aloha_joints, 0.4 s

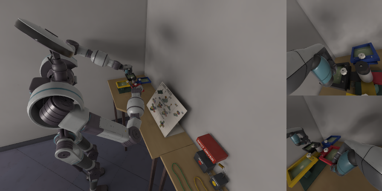R joints 55 8 -69 89 38 -41 69, 592 365 93, -25 70 -67, 94 33 0, 0, tips 22 42 153, 24 71 154, 9 56 78. L joints 86 87 -102 106 15 -42 94, 635 633 137, 31 11 -94, -82 -47 -33, 0, tips 30 -54 100, 26 -59 154, 8 -54 93. Torso joints 555. Base. Camera 200 -827 1019, 30 72 -62, 93 -36 3
[1.502, 1.512, -1.779, 1.853, 0.270, -0.739, 1.644, 0.00, 0.030, -0.054, 0.100, 0.026, -0.059, 0.154, 0.008, -0.054, 0.093, 0.955, 0.138, -1.207, 1.555, 0.662, -0.716, 1.207, 0.00, 0.022, 0.042, 0.153, 0.024, 0.071, 0.154, 0.009, 0.056, 0.078, 0.555, 0.000, 0.000, 0.000]

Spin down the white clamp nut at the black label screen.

[1.495, 1.506, -1.780, 1.830, 0.263, -0.710, 1.665, 0.00, 0.030, -0.054, 0.100, 0.026, -0.060, 0.154, 0.008, -0.055, 0.093, 0.959, 0.138, -1.211, 1.550, 0.674, -0.711, 1.197, 0.00, 0.023, 0.070, 0.142, 0.030, 0.044, 0.143, 0.009, 0.055, 0.079, 0.555, 0.000, 0.000, 0.000]
